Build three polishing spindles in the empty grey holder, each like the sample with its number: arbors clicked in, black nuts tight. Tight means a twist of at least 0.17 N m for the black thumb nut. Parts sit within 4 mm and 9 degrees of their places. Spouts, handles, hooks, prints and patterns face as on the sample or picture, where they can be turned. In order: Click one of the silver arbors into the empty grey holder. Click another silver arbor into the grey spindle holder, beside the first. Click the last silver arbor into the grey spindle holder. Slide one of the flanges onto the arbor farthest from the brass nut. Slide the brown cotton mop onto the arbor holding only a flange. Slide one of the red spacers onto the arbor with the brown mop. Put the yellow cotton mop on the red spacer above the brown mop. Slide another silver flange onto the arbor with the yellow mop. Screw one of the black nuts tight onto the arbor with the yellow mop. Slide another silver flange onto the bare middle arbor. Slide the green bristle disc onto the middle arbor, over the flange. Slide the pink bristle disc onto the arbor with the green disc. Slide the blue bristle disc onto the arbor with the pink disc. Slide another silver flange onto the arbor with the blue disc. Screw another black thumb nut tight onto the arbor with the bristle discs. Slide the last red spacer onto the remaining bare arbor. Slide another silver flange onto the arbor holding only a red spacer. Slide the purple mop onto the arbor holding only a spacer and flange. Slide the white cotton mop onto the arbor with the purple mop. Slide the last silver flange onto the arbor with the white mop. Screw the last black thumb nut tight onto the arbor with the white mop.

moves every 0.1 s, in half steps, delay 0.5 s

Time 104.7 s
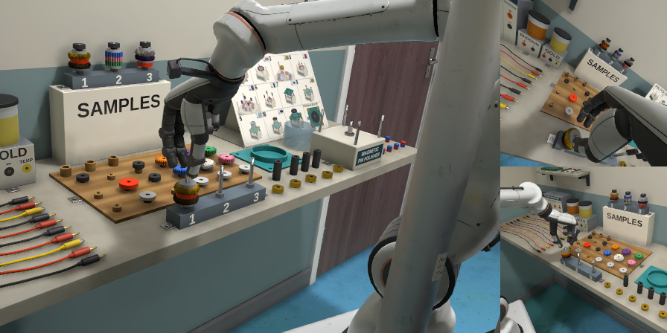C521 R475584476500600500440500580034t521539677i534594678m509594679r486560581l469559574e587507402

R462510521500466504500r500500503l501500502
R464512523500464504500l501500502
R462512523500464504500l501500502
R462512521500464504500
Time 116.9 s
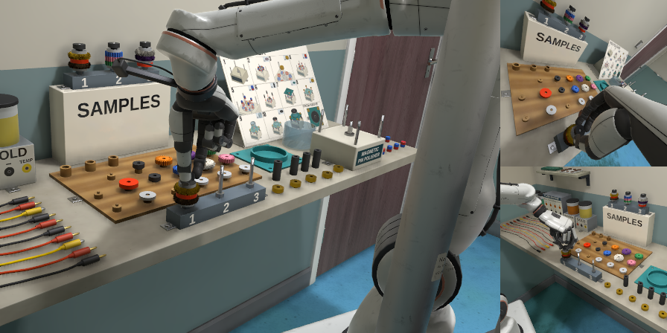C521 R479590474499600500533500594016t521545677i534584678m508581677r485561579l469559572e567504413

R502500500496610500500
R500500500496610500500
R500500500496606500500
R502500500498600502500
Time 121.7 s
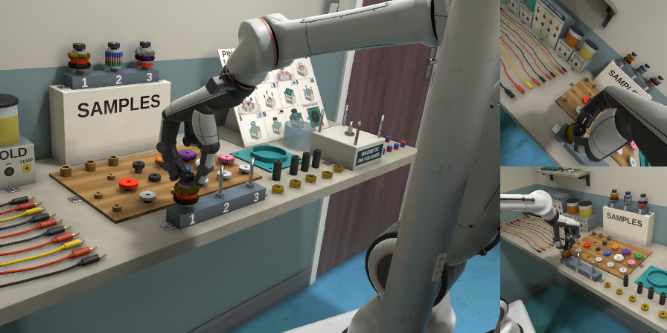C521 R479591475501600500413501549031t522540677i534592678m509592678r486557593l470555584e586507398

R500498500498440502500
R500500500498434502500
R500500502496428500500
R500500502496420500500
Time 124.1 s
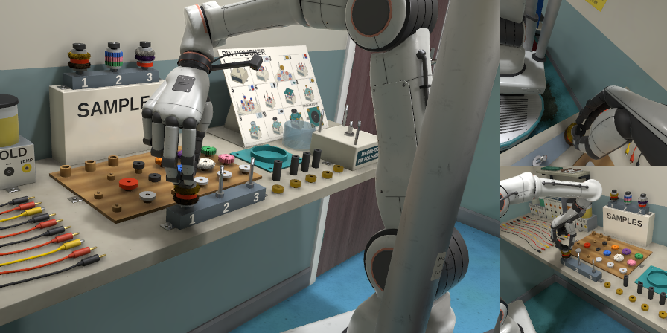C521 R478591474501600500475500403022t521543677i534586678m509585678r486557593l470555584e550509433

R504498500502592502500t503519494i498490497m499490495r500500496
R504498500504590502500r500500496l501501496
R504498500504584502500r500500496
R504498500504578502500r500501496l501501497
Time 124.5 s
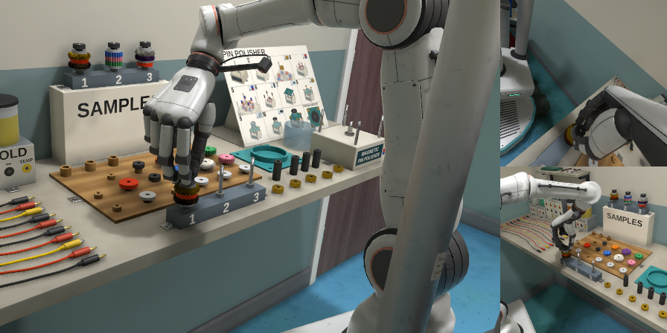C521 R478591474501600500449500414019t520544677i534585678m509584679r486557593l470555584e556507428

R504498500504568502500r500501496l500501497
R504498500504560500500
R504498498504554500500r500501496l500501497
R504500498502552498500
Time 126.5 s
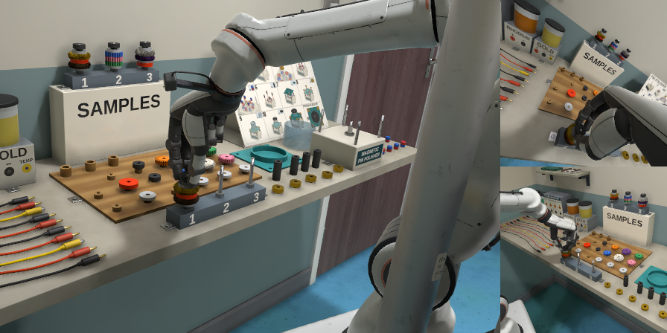C521 R479592475499600500463500593017t520546676i535584678m508583678r485560579l469559572e587506405

R500498500498610496500
R500498500498610498500
R500498500498610498500
R500498500498612500500
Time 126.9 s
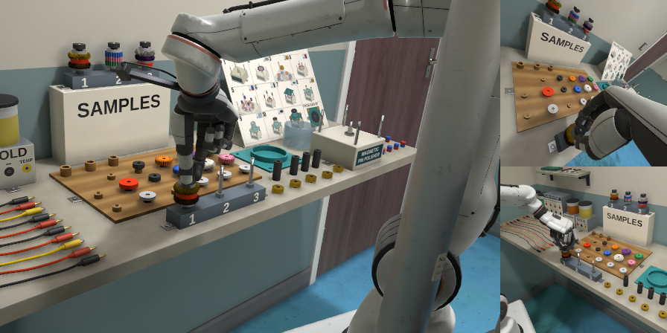C521 R479592474498600501529500596017t521545676i535584678m508583678r485560579l469559572e568504413

R500498500498612500500
R502498500498610500500
R500498502498608502500
R500498502498600502500
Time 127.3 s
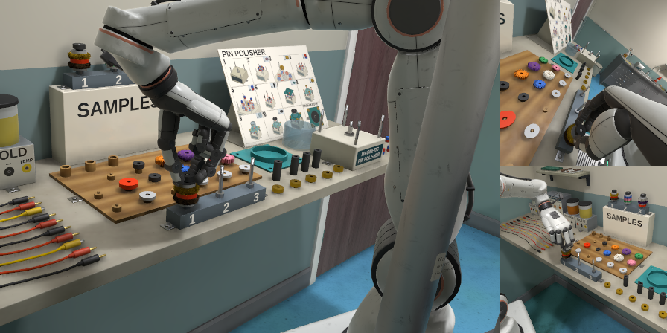C521 R479592474499600501590500543017t520545676i535583678m508583678r485561579l469559572e544508421

R502498502498594502500
R502496500498590502500
R502496500500586504500t505518495i497489496m500491496
R502496500500574504500
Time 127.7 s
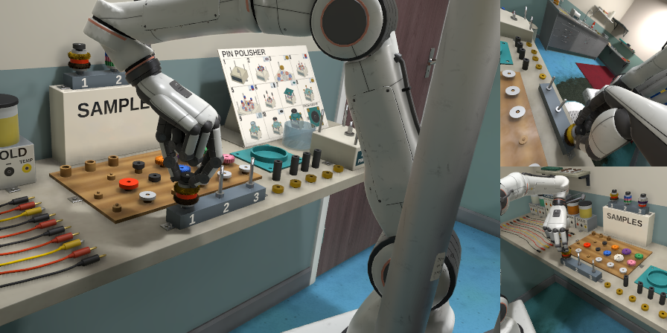C521 R478592474501600501592500461017t519545676i535583678m508583678r485561579l469559572e534514432

R502496500500556504500
R502496502500534504500
hold
Rt505517496i497490497m500492497
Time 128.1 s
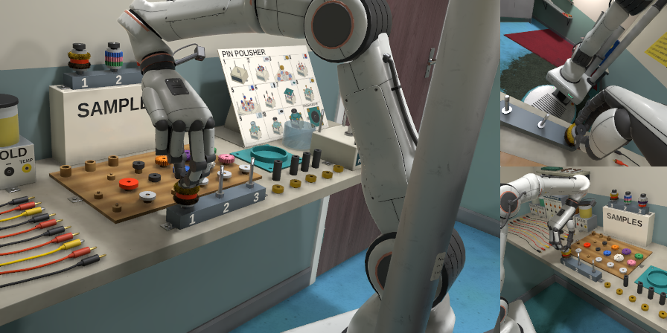C521 R478592474502600500545499411017t519545676i535583678m508584678r485561579l469559572e538514438

R502496500502500502500t505517495i497489496
hold
Rt504512497i498491497m500494497
Rt503511497i498492497
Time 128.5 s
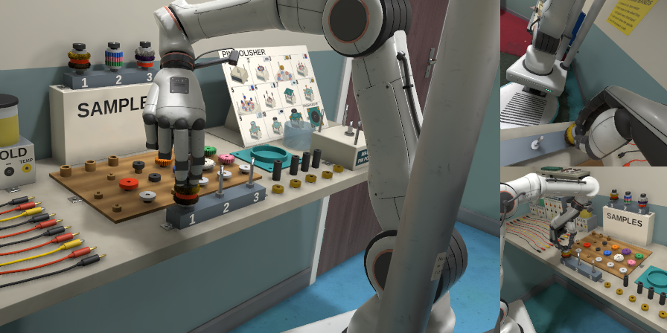C521 R478592474501600499511499401017t520545676i534583678m509584678r485561579l469559572e543512437

R502498500500496500500t501505499i499497499m500498499
R502498500500490500500t499500500i500499500m500501500
R502498498500482500500t500499500i500501500
R504498498500474500500t500498500i500501500m500502500
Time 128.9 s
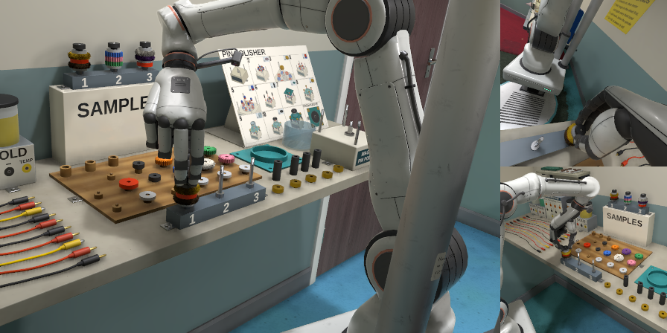C521 R478592474500600500511500401018t521545676i534584678m509584679r485561579l469559572e543512437

R504498498500460500500t500498499i500502499m500503500
R502498500500444500500t500496500i500505500m500506500r500500501l500500501
R502498498500430500500t500496500i500506500m500508500r501496504l500499502
R502500498500418498500t500498500i500504500m500505500r500497509l501497508
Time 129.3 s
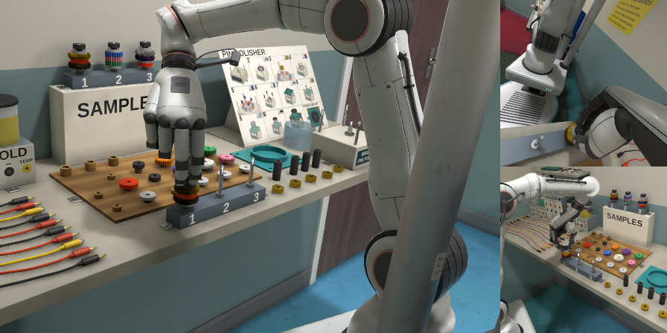C521 R478592474500600500516500401020t521544677i534586679m509585678r485561579l469559572e542512437

R502500498500408498500t500501500r500498507l501498505
R502500498500400498500m500499500l501498507
R504498498502392498500r500500503l501499506
R506498499502388498500r500500503
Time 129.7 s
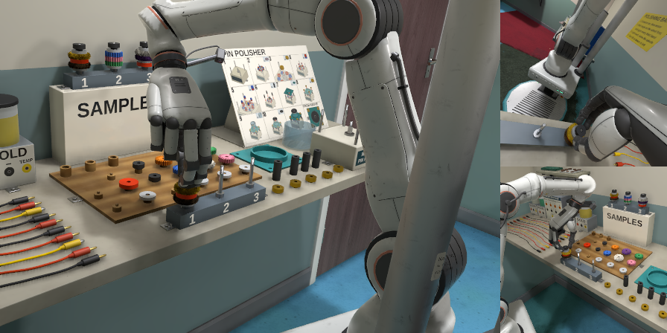C521 R478591474499600500549500413028t521540677i534590678m509589678r486560580l468559573e537514437

R506498499500390498500r500500503
R504498500500390500500r500500503
R502498500502388500500r500500503
R504498500502392500500
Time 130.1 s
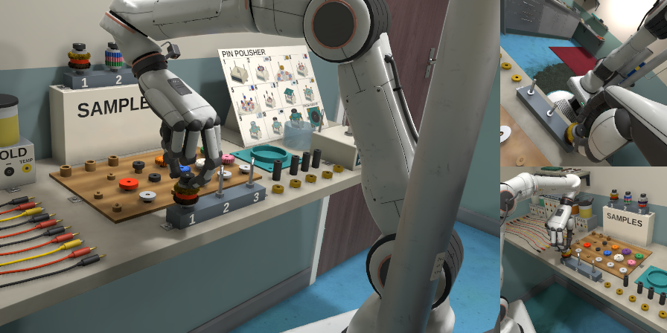C521 R478592474499600499594501467031t521540677i534592678m509593678r486557588l469556580e536513430

R504498500502390502500
R502498500500392502500
R502498498500394502500
R502498500500396504500
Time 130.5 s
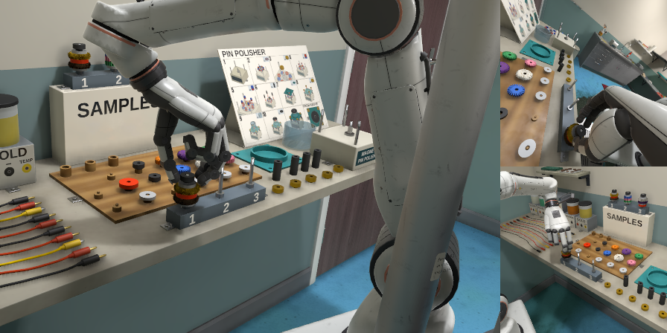C521 R479592474500600499588501548030t521541677i534592678m509592678r486557592l470556584e550507419

R504498500500400504500
R502496500502420504500
R502498500501440506500
R502498500499448506500
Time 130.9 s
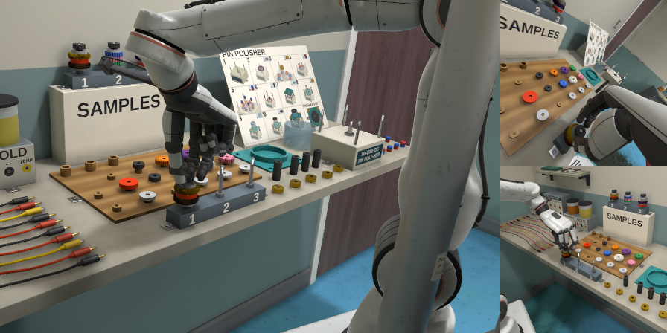C521 R479592475502600499525501597030t521540677i534592678m509592678r486557594l470556584e573504411

R502498500498450504500
R500498500500452502500
R500498502500456504500
R502498502498458504500
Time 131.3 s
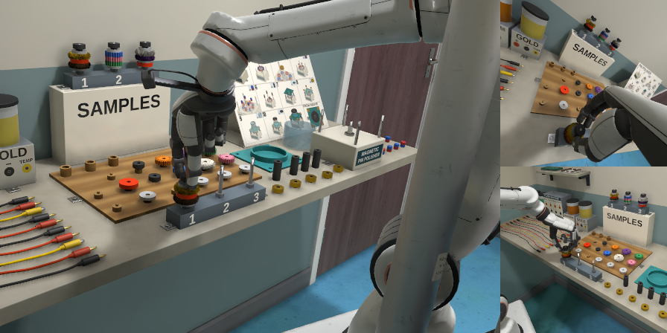C521 R479592475502600500459501591030t521541677i534592678m509592678r486557594l470556584e588507403

R502498502498458504500
R500498502500458502500
R500498502500456502500
R500500500498454502500
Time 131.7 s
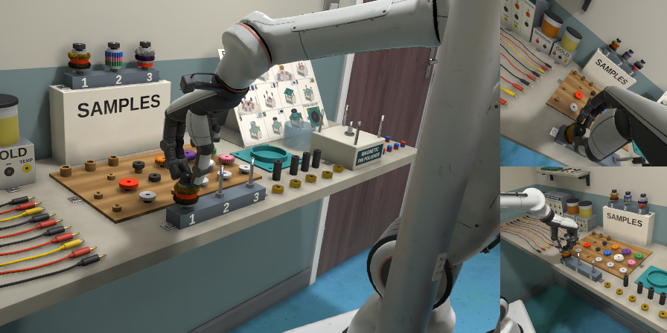C521 R479592474502600500428501570030t521541677i534592678m509592678r486557594l470556584e589508399

R500500500496454502500
R500498502498454502500
R500498502498452502500
R500500500496444502500
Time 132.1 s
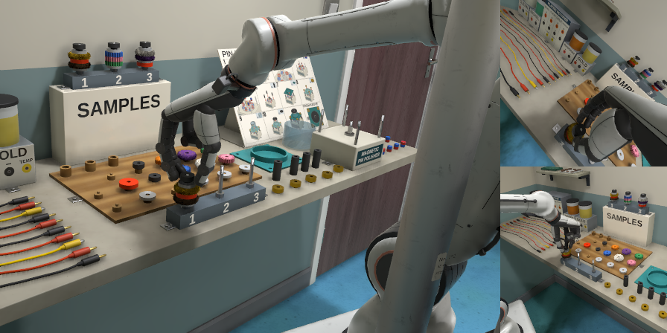C521 R479591475501600501410501543030t521541677i534592678m509592678r486557594l470556584e585507398

R500500500496434502500
R500500502498428500500
R500500500498422500500
R500500500496414500500
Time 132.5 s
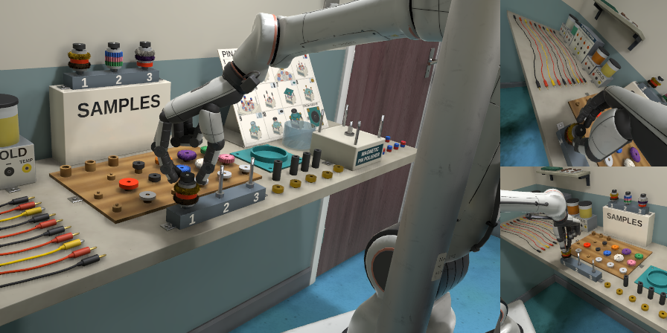C521 R478591475501600501400500508030t521541677i534592678m509592678r486557594l470556584e578505403

R502500500496408498500
R502500500498404498500
R500500500498414498500
R500500498496432496500
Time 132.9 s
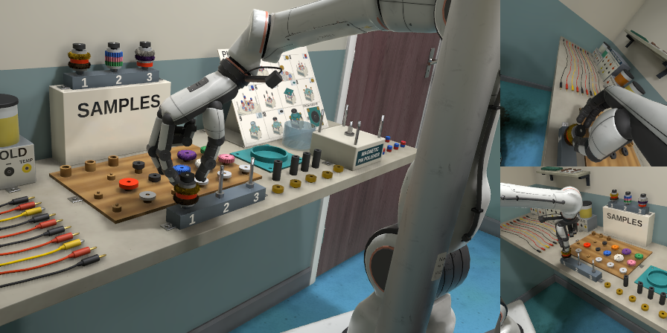C521 R478591475500600502409500458030t521541677i534592678m509592678r486557594l470556584e567504415

R500500498496456496500
R502500500498480496500
hold
hold
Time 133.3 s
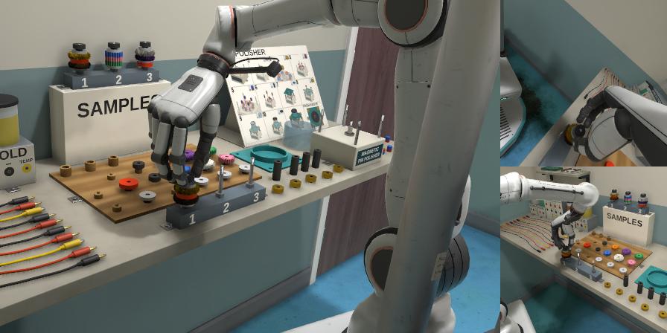C521 R478591475498600502457500410030t521541677i534592678m509592678r486557594l470556584e553508430

R502500498
R502500498500504500500t500505500i500495500m500494499
R502498500500510500500
R502498500500514500500t500505500i500495500m500494500
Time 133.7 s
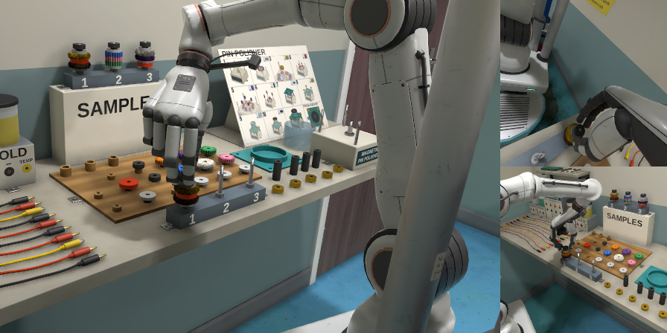C521 R478591474499600500484500401030t521541677i534592678m509592678r486557594l470556584e548510434

R502498498500514500500t500499500i500495500m500496500
R504498498500516500500i500495500m500495500
R504498498500522500500i499500500m500495500
R504498500502534500500t501508498i499497499m500498499
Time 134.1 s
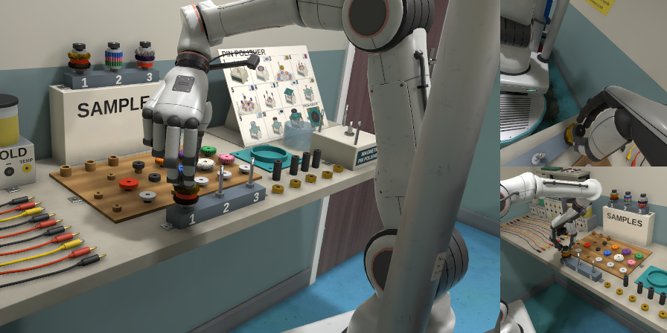C521 R478591474500600500482500402025t521543677i534590678m509589678r486557594l470556584e549510434

R504500502502552502500t503523494i498491497m499492496r500500497l500500497
R504500502502568502500t504535488i498484494m499486492r500500496l501500496
R504498500502584500500t505537486i497482493m499483491r500500496l501501496
R504498498502590500500t505536486i497481493m499482491r500500496l501501496
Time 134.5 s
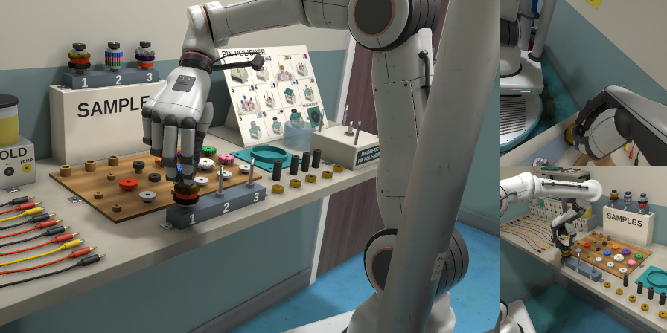C521 R478591474501600500470500405021t520542677i534585678m509584678r486557594l470556584e551509432

R506498499502588502500t506536486r500500496
R506498499504584502500t507536486r500501496l501501497
R504498498504574502500r500501496l500501497
R504498496504564500500
